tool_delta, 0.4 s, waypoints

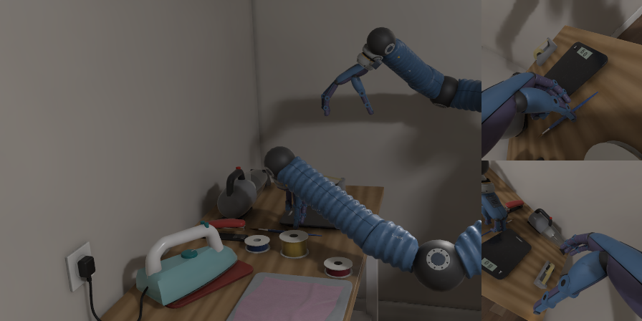R 318 366 1770, 0 100 0, -95 0 32, 116, tips 15 -27 139, 23 111 142, 6 111 142, -11 111 137. L 123 641 1555, 0 100 0, -32 0 -95, 22, tips 15 -23 144, 23 -60 142, 6 -60 142, -9 -32 71. Camera 684, -2 27 96, 100 7 0

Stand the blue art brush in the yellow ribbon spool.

R500500500 L441490510500500502499t500500500i500500500m500500500r500500500
